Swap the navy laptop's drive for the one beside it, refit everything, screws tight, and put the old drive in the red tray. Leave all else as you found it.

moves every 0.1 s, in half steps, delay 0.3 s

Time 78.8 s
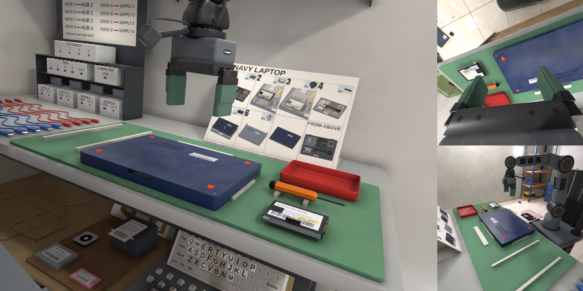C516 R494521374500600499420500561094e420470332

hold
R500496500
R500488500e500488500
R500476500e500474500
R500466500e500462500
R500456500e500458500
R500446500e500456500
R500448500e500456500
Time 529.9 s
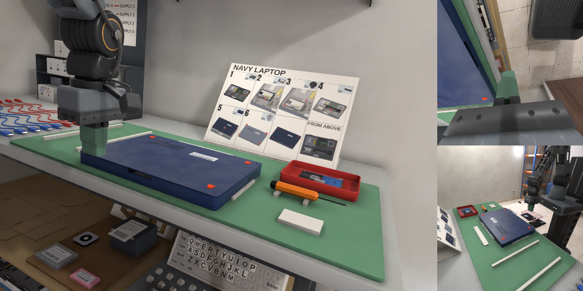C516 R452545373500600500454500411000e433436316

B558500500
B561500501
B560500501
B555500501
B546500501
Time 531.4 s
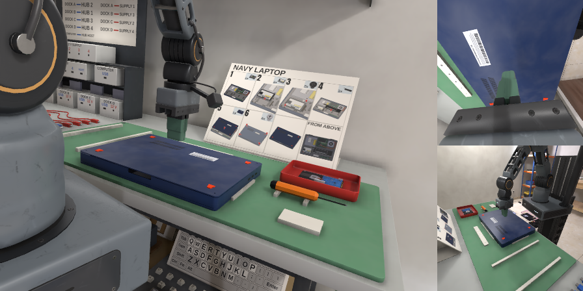C516 R482546411500600500454500411000e463436355

R501526497
R502516499
R500510500
R500508500
R500506500
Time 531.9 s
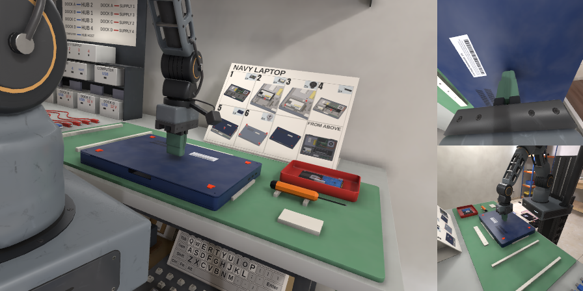C516 R482555411500600500454500411000e465440359

R500506500
R500506500
R500510500
R500512500
R500514500
R500518500
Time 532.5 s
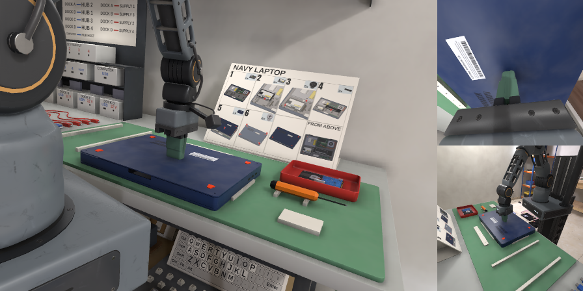C516 R482556411500600500454500411000e465441360

R500520500
hold
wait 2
R500490500
R508462498498502501534
R541444487
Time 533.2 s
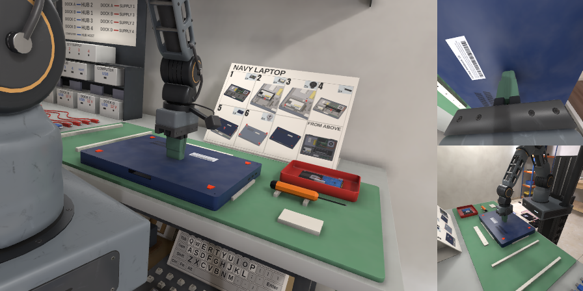C516 R482556411500600500454500411000e465441360

R576446472
R603464463
R613480460
R616488458
R618488457
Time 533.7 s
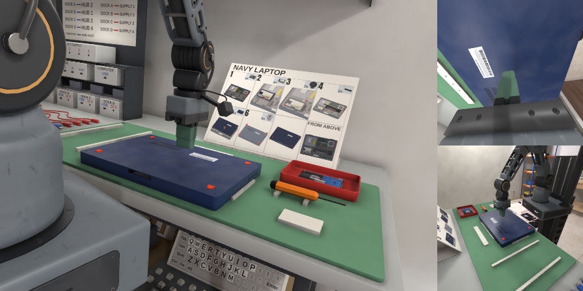C516 R493546407500600500453500412000e469436352

R618486457
R618488457
R618488457
R612494458
R582518470
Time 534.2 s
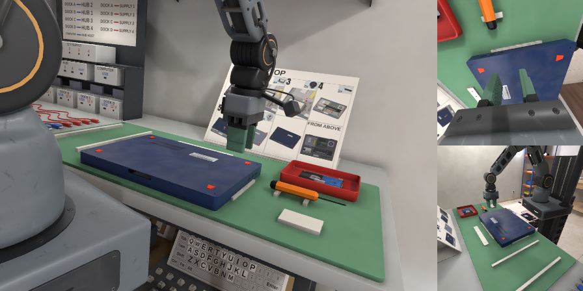C516 R523542396499600500453500412034e481439347

R549546484
R517552497
R500542504501500497500
R495522503
hold
